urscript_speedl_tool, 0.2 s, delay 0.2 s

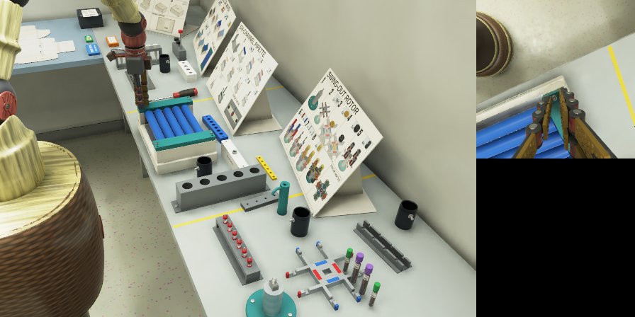R -313 762 1370, 0 100 0, 0 0 100, 13. Base. Camera 886, 2 59 81, 100 -3 0

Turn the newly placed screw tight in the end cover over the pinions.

speedl(in_tool([0.003, 0.014, -0.001, -0.01, 0.00, -2.20]), a=5)
rq_move(230)
set_base([0.000, 0.000, 0.00])
